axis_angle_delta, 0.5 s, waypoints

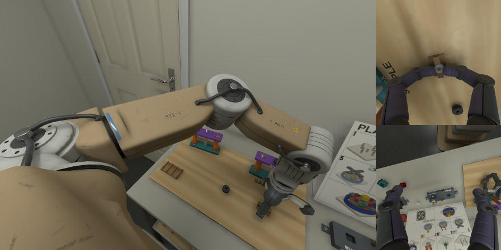R 337 -232 308, 0 0 -100, 0 100 0, 126, tips 0 -74 146, 0 74 147. L 417 53 18, 0 0 -100, -100 -1 0, 11, tips 0 15 129, 0 -12 130. Base. Head 48 39. Camera 82 63 550, 52 58 -62, 75 -67 0

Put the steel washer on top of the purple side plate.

right position: 0.0 0.0 0.0; rotation: -0.99 -0.12 0.05 0.1
left position: 0.1 0.4 1.9; gripper: 0.0; thumb: 0.0 -0.2 0.0; index: 0.0 0.3 -0.1
base: 0.0 0.0 0.0
